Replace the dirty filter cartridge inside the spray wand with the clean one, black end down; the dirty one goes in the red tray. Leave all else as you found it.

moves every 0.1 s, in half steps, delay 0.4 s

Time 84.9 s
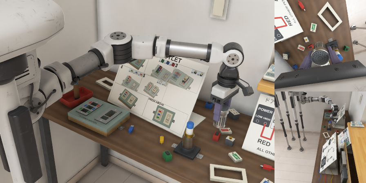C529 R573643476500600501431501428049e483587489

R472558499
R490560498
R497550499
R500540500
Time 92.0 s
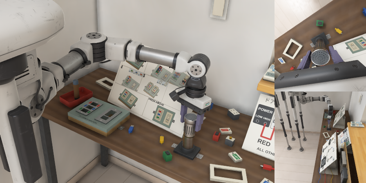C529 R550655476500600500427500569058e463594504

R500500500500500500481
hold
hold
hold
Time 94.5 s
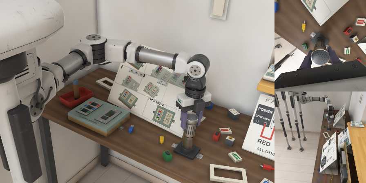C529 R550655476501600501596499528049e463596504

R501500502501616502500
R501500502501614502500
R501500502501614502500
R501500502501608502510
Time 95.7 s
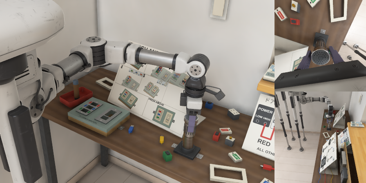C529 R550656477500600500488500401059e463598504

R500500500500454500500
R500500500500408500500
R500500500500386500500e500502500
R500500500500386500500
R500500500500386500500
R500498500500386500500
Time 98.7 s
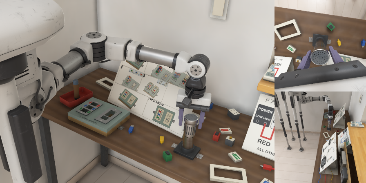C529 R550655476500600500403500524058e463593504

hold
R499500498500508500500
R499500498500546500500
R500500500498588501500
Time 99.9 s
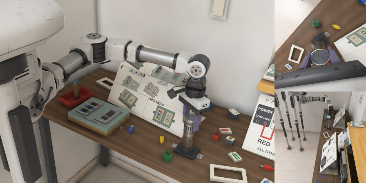C529 R550656476500600500462500593049e463594504

R498500501498614501500
R498500501498614501500
R498500501498616501500
R498500501499616503500
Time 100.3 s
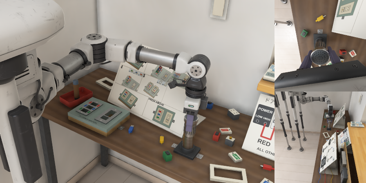C529 R550656476500600501544499590049e463595504

R499500503499614503500
R499500503499614503500
R499500503499614503500
R501500502499614503500
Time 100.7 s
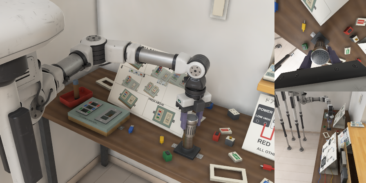C529 R550656476501600501596499528049e463597504

R501500502501614502500
R501500502501616502500
R501500502501616502500
R501500502501608502510
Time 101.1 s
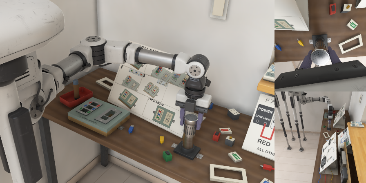C529 R550656476501600500585499448049e463597504

R501500502502568499509
R503500501502526499500
hold
hold
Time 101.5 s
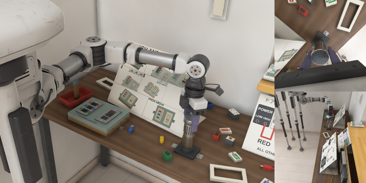C529 R549656476500600499519499402049e463598504

hold
hold
hold
R500500500500458500500
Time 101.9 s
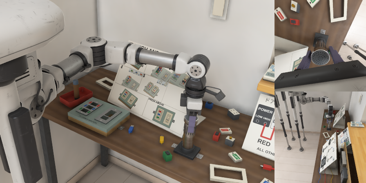C529 R550656476500600500488500401058e463598504

R500500500500414500500e498502501
R498500501500394500500
R500500500500394500500
R500500500500394500500
R500500500500394500500
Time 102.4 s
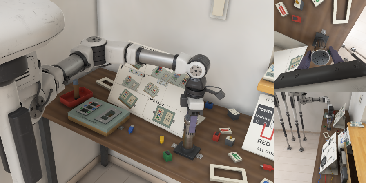C529 R550656476500600500508500400058e463597504

R500500500500394500500e498502501
R500500500502394499500
R500500500502394499500
R500500500500394500500
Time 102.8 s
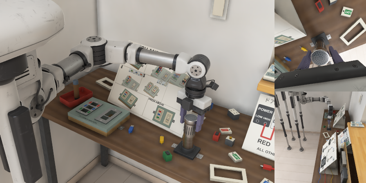C529 R550656476500600500575500434058e463597504

R500500500500394500500
R500500500500392500500
R500500500500392500500e500500500
R500500500500394500500
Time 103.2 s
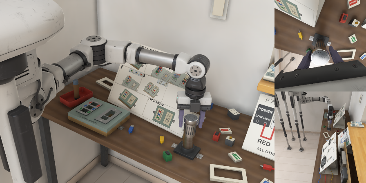C529 R550656476500600500600500505058e463597504

R500500500500394500500
R500500500502394499500
R500500500502394499500
R500500500500394500500e500498500
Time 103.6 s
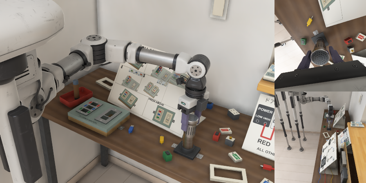C529 R550656476500600500567500574058e463596504

R500500500500394500500
R500500500500394500500
R500500500502394499500
R500500500503394501500e502502499
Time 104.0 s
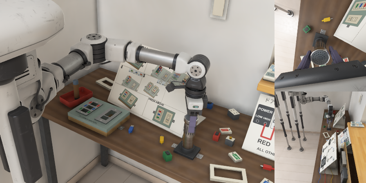C529 R550656476500600500497500600058e463595504

R500500500500394500500
R500500500500400500500
R498500501500436500500
R499500498500476500500
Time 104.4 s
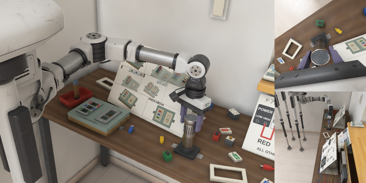C529 R550656476500600500428500569058e463594504

R500500500
R500500500500500500481
hold
hold
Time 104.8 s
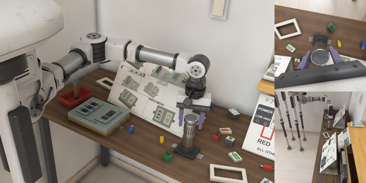C529 R550656476500600500402500519058e463594504

hold
hold
hold
hold
hold
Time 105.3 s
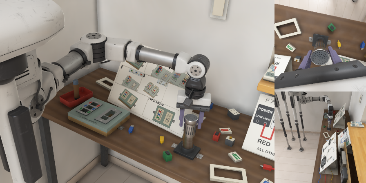C529 R550656476500600500402500519049e463594504

R500500500500544500500
R500500500500586500500
R500500500500604500500
R500500500500606500500
R500500500500606500500
R500500500498606501500
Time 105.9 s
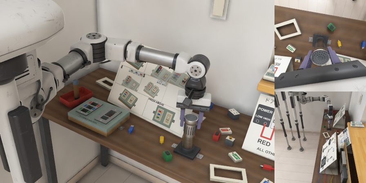C529 R550656476500600500404500530049e463594504

R500500500498606501500
R500500500498608501500
R500500500498608501500
R500500500498606501500
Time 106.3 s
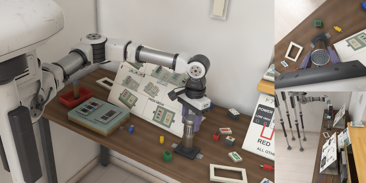C529 R550656476500600500451500587049e463595504

R500500500498606501500
R500500500498606501500
R500500500498606501500
R500500500498606501500e500508500
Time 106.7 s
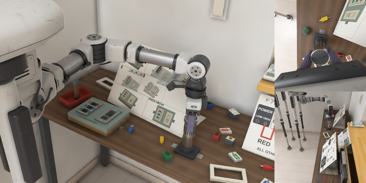C529 R550656476500600500527500596049e463595504

R500500500499606503500
R500500500499606503500
R500500500499606503500
R500500500499606503500
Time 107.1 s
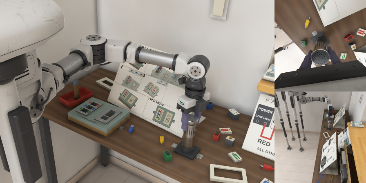C529 R550656476501600501586499551049e463596504

R500500500499608503500
R500500500499608503500
R500498500501606502500
R500496500501606502500
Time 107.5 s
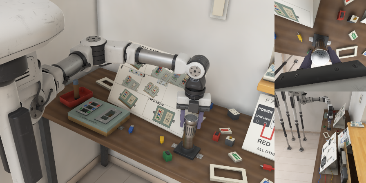C529 R550656476501600500597499476049e463597504

R501496502501606502500
R501494502501600502500
R500494500501566502500
R498496501500530500500
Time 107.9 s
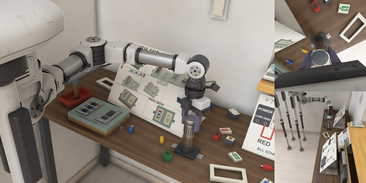C529 R550656476501600500553499415049e463598504

hold
hold
R498496501500504500523
hold
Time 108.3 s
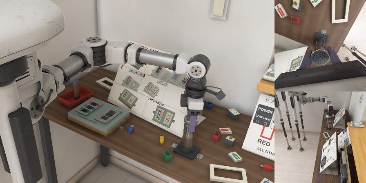C529 R550656476500600500492500400050e463598504

hold
hold
hold
hold
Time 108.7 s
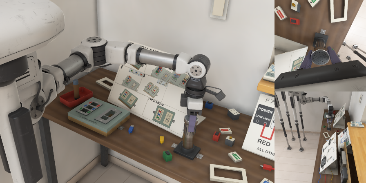C529 R550656476500600500490500400050e463598504

R500496500500502500506
R500476500
R500452500500500500509
R496426497500498500500
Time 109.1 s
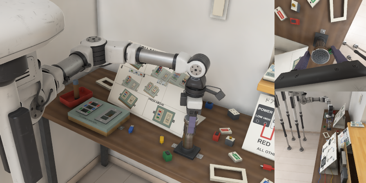C529 R549655476500600500489500401072e463597504

R490412494500496500509e499464498
R473412487500492500500
R457424478500488500504
R457446478501488502500
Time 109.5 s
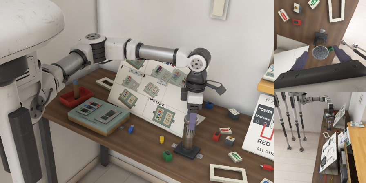C529 R549649476500600500488500401087e463595504

R466464482501490502500
R482482491500494500500
R494494497
hold
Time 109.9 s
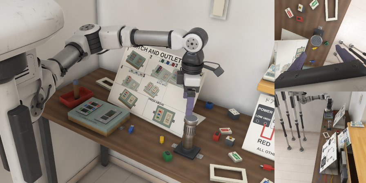C529 R543631473500600500495500400100e460587505

hold
hold
hold
hold
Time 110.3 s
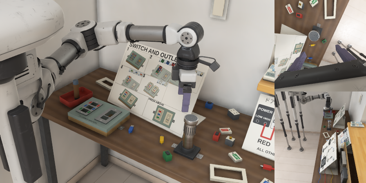C529 R540628471500600500498500400100e457584505

hold
hold
hold
hold
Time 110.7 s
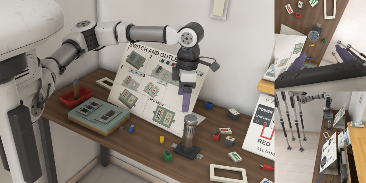C529 R540628471500600500498500400100e457584505

hold
hold
hold
hold
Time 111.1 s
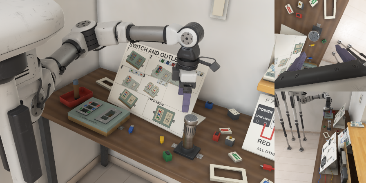C529 R540628471500600500498500400100e457584505

done
